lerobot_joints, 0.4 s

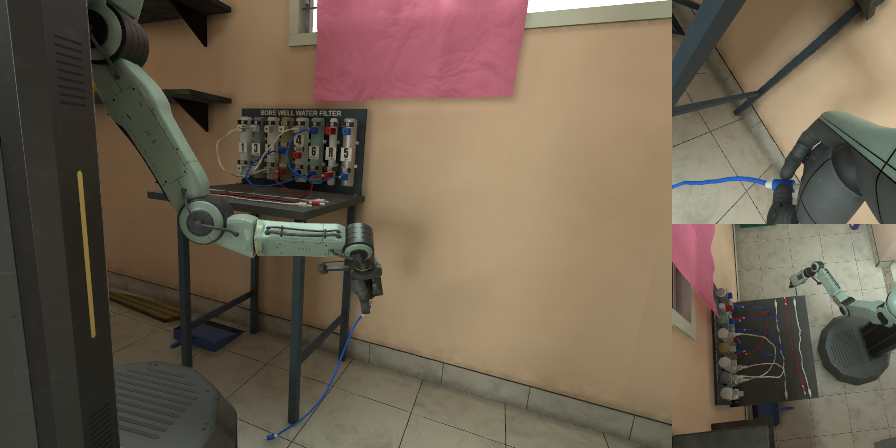R joints 75 23 68 38 -75 -92, 355 -528 466, 6 -22 -97, 99 13 4, 1, tips 23 41 129, 25 68 131, 8 53 79, -13 50 71. Torso joints 370. Base. Camera -565 -648 887, 95 23 -20, 24 -97 5
{"j1.pos": 74.6, "j2.pos": 22.5, "j3.pos": 67.9, "j4.pos": 38.3, "j5.pos": -75.1, "j6.pos": -91.6, "grip.pos": 1, "thumb_x.pos": 22.8, "thumb_y.pos": 41.1, "thumb_z.pos": 128.9, "index_x.pos": 24.7, "index_y.pos": 68.3, "index_z.pos": 131.0, "middle_x.pos": 8.2, "middle_y.pos": 53.5, "middle_z.pos": 79.4, "ring_x.pos": -13.4, "ring_y.pos": 50.4, "ring_z.pos": 70.8, "t1.pos": 370.4, "forward.pos": 0.0, "left.pos": 0.0, "turn_left.pos": 0.0}

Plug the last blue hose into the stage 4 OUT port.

{"j1.pos": 74.6, "j2.pos": 22.7, "j3.pos": 66.0, "j4.pos": 38.6, "j5.pos": -73.7, "j6.pos": -92.6, "grip.pos": 0, "thumb_x.pos": 22.5, "thumb_y.pos": 43.9, "thumb_z.pos": 127.7, "index_x.pos": 25.3, "index_y.pos": 64.6, "index_z.pos": 129.0, "middle_x.pos": 8.2, "middle_y.pos": 53.5, "middle_z.pos": 79.0, "ring_x.pos": -13.5, "ring_y.pos": 50.4, "ring_z.pos": 70.3, "t1.pos": 414.5, "forward.pos": 0.1, "left.pos": 0.0, "turn_left.pos": 0.0}
